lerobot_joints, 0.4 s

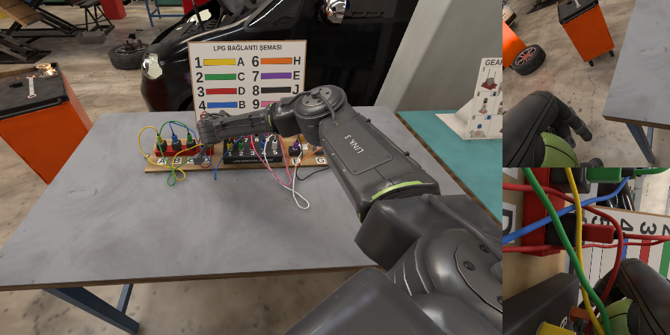R joints 87 29 -115 65 33 -65 43, 675 -347 883, 8 -76 -64, 100 9 1, 0, tips 14 37 123, 15 60 126, 6 45 63, -10 42 56, -22 41 51. L joints 81 93 -67 127 78 -69 51, 401 365 1036, 3 -16 -99, -98 -18 0, 11, tips 15 -28 124, 15 -66 125, 6 -43 75, -10 -40 66, -22 -39 59. Torso joints 404. Base. Head -33 45. Camera 89 -40 1375, 59 -38 -71, -54 -84 0
{"right_j1.pos": 87.1, "right_j2.pos": 28.8, "right_j3.pos": -115.0, "right_j4.pos": 65.1, "right_j5.pos": 32.9, "right_j6.pos": -65.2, "right_j7.pos": 43.1, "right_grip.pos": 0, "right_thumb_x.pos": 13.6, "right_thumb_y.pos": 37.5, "right_thumb_z.pos": 123.3, "right_index_x.pos": 15.4, "right_index_y.pos": 59.7, "right_index_z.pos": 126.4, "right_middle_x.pos": 6.5, "right_middle_y.pos": 45.2, "right_middle_z.pos": 62.8, "right_ring_x.pos": -10.0, "right_ring_y.pos": 41.9, "right_ring_z.pos": 56.4, "right_little_x.pos": -21.6, "right_little_y.pos": 41.5, "right_little_z.pos": 51.4, "left_j1.pos": 81.2, "left_j2.pos": 93.1, "left_j3.pos": -67.2, "left_j4.pos": 127.2, "left_j5.pos": 77.8, "left_j6.pos": -69.0, "left_j7.pos": 50.5, "left_grip.pos": 12, "left_thumb_x.pos": 15.0, "left_thumb_y.pos": -28.2, "left_thumb_z.pos": 124.3, "left_index_x.pos": 15.2, "left_index_y.pos": -65.7, "left_index_z.pos": 125.4, "left_middle_x.pos": 5.8, "left_middle_y.pos": -43.2, "left_middle_z.pos": 74.6, "left_ring_x.pos": -10.0, "left_ring_y.pos": -40.1, "left_ring_z.pos": 66.0, "left_little_x.pos": -21.7, "left_little_y.pos": -39.4, "left_little_z.pos": 59.5, "t1.pos": 403.9, "forward.pos": 0.0, "left.pos": 0.0, "turn_left.pos": 0.0, "pan.pos": -32.8, "tilt.pos": 45.3}

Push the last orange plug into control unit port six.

{"right_j1.pos": 87.0, "right_j2.pos": 28.3, "right_j3.pos": -114.8, "right_j4.pos": 64.3, "right_j5.pos": 33.8, "right_j6.pos": -65.3, "right_j7.pos": 42.0, "right_grip.pos": 0, "right_thumb_x.pos": 18.2, "right_thumb_y.pos": 64.6, "right_thumb_z.pos": 110.3, "right_index_x.pos": 22.5, "right_index_y.pos": 25.0, "right_index_z.pos": 109.2, "right_middle_x.pos": 6.4, "right_middle_y.pos": 45.1, "right_middle_z.pos": 62.6, "right_ring_x.pos": -10.1, "right_ring_y.pos": 42.2, "right_ring_z.pos": 56.1, "right_little_x.pos": -20.9, "right_little_y.pos": 40.6, "right_little_z.pos": 52.1, "left_j1.pos": 81.2, "left_j2.pos": 93.1, "left_j3.pos": -67.2, "left_j4.pos": 127.2, "left_j5.pos": 77.8, "left_j6.pos": -69.1, "left_j7.pos": 50.5, "left_grip.pos": 12, "left_thumb_x.pos": 14.9, "left_thumb_y.pos": -28.2, "left_thumb_z.pos": 124.3, "left_index_x.pos": 14.9, "left_index_y.pos": -65.7, "left_index_z.pos": 125.3, "left_middle_x.pos": 5.7, "left_middle_y.pos": -43.3, "left_middle_z.pos": 74.7, "left_ring_x.pos": -10.1, "left_ring_y.pos": -40.0, "left_ring_z.pos": 66.0, "left_little_x.pos": -21.3, "left_little_y.pos": -39.7, "left_little_z.pos": 58.7, "t1.pos": 403.7, "forward.pos": 0.0, "left.pos": 0.0, "turn_left.pos": 0.0, "pan.pos": -32.7, "tilt.pos": 45.3}
